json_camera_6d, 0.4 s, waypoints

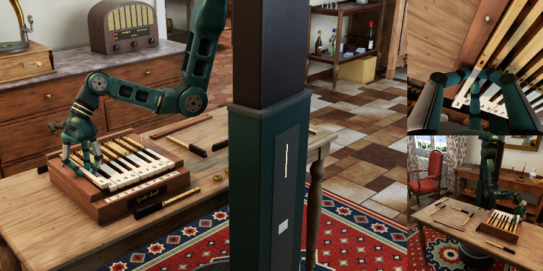R -327 95 1257, 7 94 33, 80 -25 55, 17, tips 0 -18 152, 12 7 152, -15 9 152. Base. Camera 680, -3 -92 -40
{"arm": {"position": [-0.327, 0.095, 1.257], "rotation": [-0.597, -0.229, 0.769, 0.799, -0.253, 0.545], "gripper": 0.017, "thumb": [0.000, -0.018, 0.152], "index": [0.012, 0.007, 0.152], "middle": [-0.015, 0.009, 0.152]}, "base": [0.000, 0.000, 0.000]}

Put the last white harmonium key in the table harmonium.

{"arm": {"position": [-0.327, 0.096, 1.257], "rotation": [-0.596, -0.227, 0.770, 0.799, -0.261, 0.542], "gripper": 0.018, "thumb": [0.000, -0.020, 0.152], "index": [0.013, 0.007, 0.152], "middle": [-0.016, 0.009, 0.152]}, "base": [0.000, 0.000, 0.000]}
